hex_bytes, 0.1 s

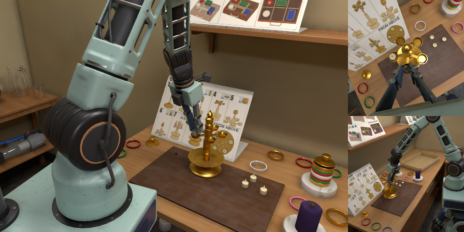R 86 427 869, 26 94 21, 65 -1 -76, 21. Base. Camera 624, 1 41 91, 100 -2 0

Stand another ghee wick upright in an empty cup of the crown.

7FA802815800800800EAF800800800
